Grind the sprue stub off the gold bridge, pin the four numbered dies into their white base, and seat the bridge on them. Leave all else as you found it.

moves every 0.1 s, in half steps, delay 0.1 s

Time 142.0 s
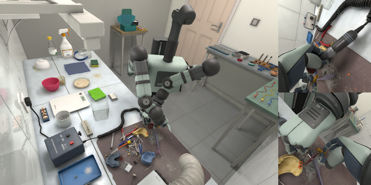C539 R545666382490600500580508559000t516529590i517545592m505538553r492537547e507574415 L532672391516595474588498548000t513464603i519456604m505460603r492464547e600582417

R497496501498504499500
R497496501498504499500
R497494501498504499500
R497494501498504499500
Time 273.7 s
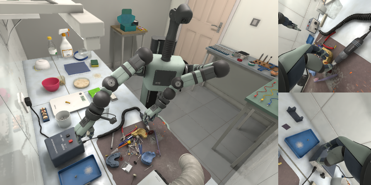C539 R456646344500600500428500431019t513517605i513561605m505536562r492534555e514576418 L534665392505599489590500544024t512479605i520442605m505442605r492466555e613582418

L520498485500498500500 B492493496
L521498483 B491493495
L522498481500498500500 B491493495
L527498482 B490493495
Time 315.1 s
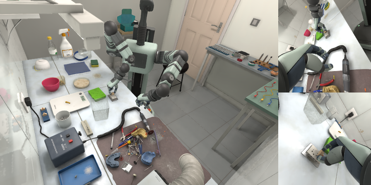C539 R470671456500600500418500443010t513524604i513553605m506538552r492536547e462570492 L523653410500600500588500452024t512479605i520442605m505442605r492466555e573591460

hold
R501500503
R501502503498498499500
R501504503
R501504503
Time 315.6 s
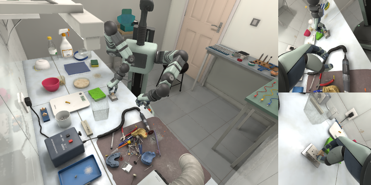C539 R470671456500600500418500442010t513524604i513553605m506538552r492536547e462570492 L523654410500600500588500452024t512479605i520442605m505442605r492466555e573591460

R501504503
R501504503
R499504502
R499504502
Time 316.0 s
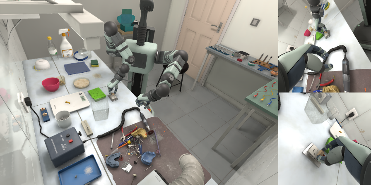C539 R470672456500600499419500442010t513524604i513553605m506538552r492536547e462571492 L523654410500600500588500452024t512479605i520442605m505442605r492466555e573591460

hold
hold
R498500503
R498498503
hold
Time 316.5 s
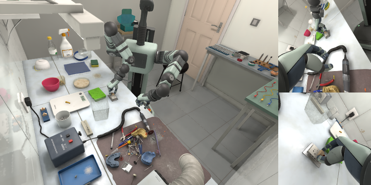C539 R470672456500600499419500442010t513524604i513553605m506538552r492536547e462571491 L523653410500600500588500452024t512479605i520442605m505442605r492466555e573591460

hold
R499500502
R499502502
hold
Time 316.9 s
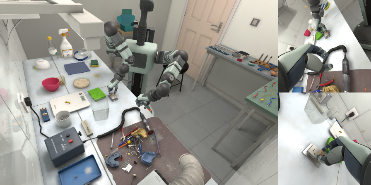C539 R470672456500600499419500442010t513524604i513553605m506538552r492536547e462571492 L523654410500600500588500452024t512479605i520442605m505442605r492466555e573591460

hold
R498500503
R498498503
hold
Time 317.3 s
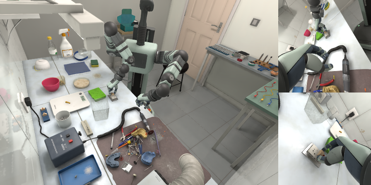C539 R470672456500600499419500442010t513524604i513553605m506538552r492536547e462571491 L523654410500600500588500452024t512479605i520442605m505442605r492466555e573591460

R499498502
R499500502
R499502502
hold
hold
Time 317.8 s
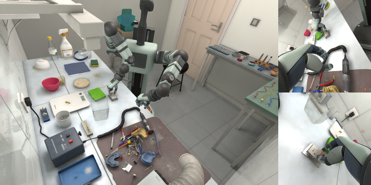C539 R470672456500600499419500442010t513524604i513553605m506538552r492536547e462571491 L523653410500600500588500452024t512479605i520442605m505442605r492466555e573591460

R501502503499498502500t501516495i503483494m500500501
R501504503498498503500t502525490i505475489
R502506504498500503500t502527489i505474488
R502508504497500505500i505474488
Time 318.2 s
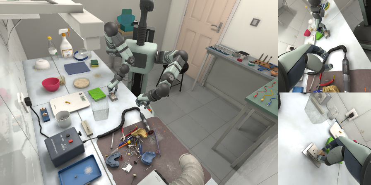C539 R470673456499600498419498441008t513525604i513553605m506538553r492536547e463571491 L523653410500600500588500452024t512479605i520442605m505442605r492466555e573591460

R502508504497500505500
R502510504497500505500i505473488
Rr500501499
hold
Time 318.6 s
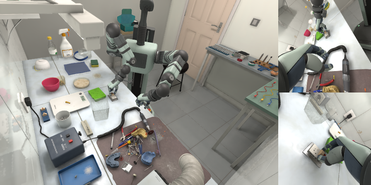C539 R470674456496600496419494442008t512525604i513553605m506538553r492536547e466572490 L523653410500600500588500452024t512479605i520442605m505442605r492466555e573591460

hold
R502502501497500505500t502519493i503479491
R503498502493502510500t501507498i501492498
R503494502493502510500t500499500i501500500
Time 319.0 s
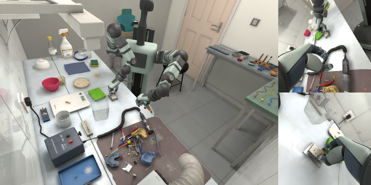C539 R470674456493600495419491442008t512525604i512554605m506538553r492537547e468573490 L523654410500600500588500452024t512479605i520442605m505442605r492466555e573591460

R502490501i500501500
R499486502
R498484503t500500499i500501500
R498490503t500499500i500502500
